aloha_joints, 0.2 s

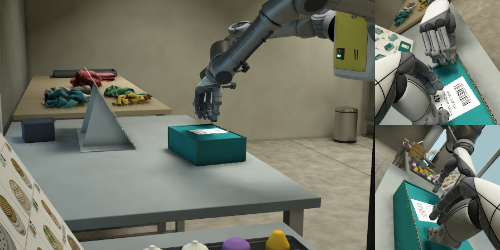R joints 62 64 -81 114 115 -9 -43, 589 -95 893, 15 45 -88, 27 84 47, 13, tips 16 36 135, 25 65 136, 6 65 135, -12 64 131. L joints 95 43 -120 88 -21 20 115, 622 14 914, -5 -3 -100, -27 96 -1, 36, tips 14 -25 134, 25 -77 135, 7 -77 135, -12 -77 131. Torso joints 728. Base. Camera 1036 1614 1182, -20 -96 -18, -98 20 0
[1.660, 0.748, -2.102, 1.536, -0.365, 0.340, 2.003, 0.34, 0.014, -0.025, 0.134, 0.025, -0.077, 0.135, 0.007, -0.077, 0.135, -0.012, -0.077, 0.131, 1.080, 1.111, -1.413, 1.995, 2.009, -0.150, -0.751, 0.13, 0.016, 0.036, 0.135, 0.025, 0.065, 0.136, 0.006, 0.065, 0.135, -0.012, 0.064, 0.131, 0.728, 0.000, 0.000, 0.000]

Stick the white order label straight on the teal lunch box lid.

[1.621, 0.700, -2.093, 1.503, -0.362, 0.310, 1.992, 0.34, 0.014, -0.025, 0.134, 0.024, -0.077, 0.135, 0.007, -0.077, 0.135, -0.012, -0.078, 0.131, 1.044, 1.089, -1.398, 1.974, 1.995, -0.152, -0.763, 0.08, 0.016, 0.038, 0.135, 0.025, 0.063, 0.136, 0.006, 0.064, 0.135, -0.012, 0.064, 0.131, 0.728, 0.000, 0.000, 0.000]
